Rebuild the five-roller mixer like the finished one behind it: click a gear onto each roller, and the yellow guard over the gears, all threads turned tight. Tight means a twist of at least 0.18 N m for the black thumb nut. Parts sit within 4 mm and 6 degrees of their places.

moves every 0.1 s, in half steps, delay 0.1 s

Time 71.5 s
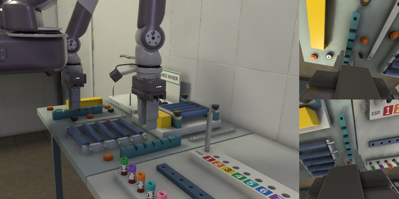C515 R500565424500600500553500415032e495438422 L430574498500600500555500417031e447450502

hold
hold
hold
hold
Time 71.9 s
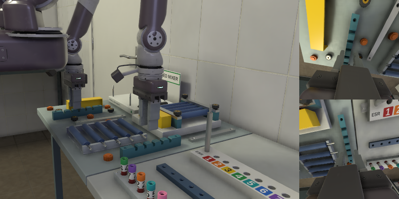C515 R501565424500600500553500415032e495438423 L431575499500600500555500417031e447450503

hold
R499518504 L495500504
R500538507 L494500505
R498546506501500498500 L495500504
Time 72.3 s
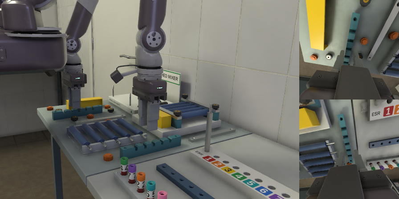C515 R501567424500600500553500415032e496440423 L430574499500600500555500417031e447450503

R496544505 L496502502
R498538503 L496512499
R499530502 L497522498
R497522500 L498522499
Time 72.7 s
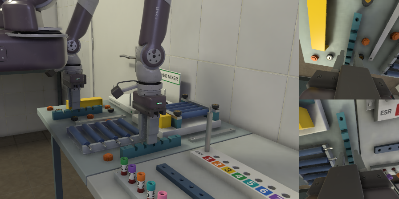C515 R501577425500600500553500415032e501451425 L430577499500600500555500417031e448454504

R497516500 L497516500
L497508500
hold
hold
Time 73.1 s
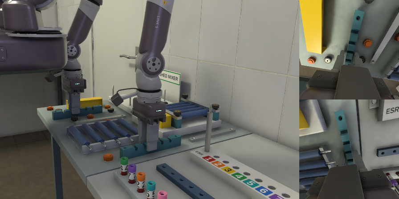C515 R501581426500600500553500415032e502453425 L430580499500600500555500417031e449456504

R498498499500500500469 L497498500500500500469
hold
hold
hold
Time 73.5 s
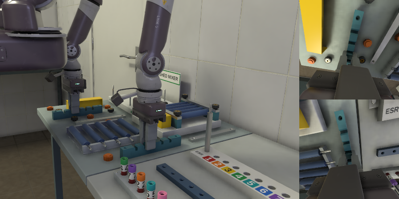C515 R501580425500600500553500415018e502453425 L430580500500600500555500417017e449456504

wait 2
L500480500
L504460505
L515446521
L528442540500502500500
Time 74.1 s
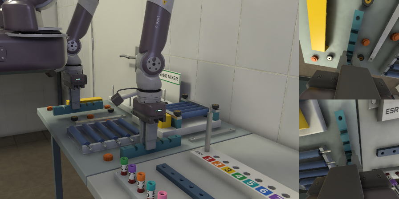C515 R501580425500600500553500415018e502453425 L431572501500600500555500417017e446448506

L547450564
L561460585
L570464597
L570466597501502498500
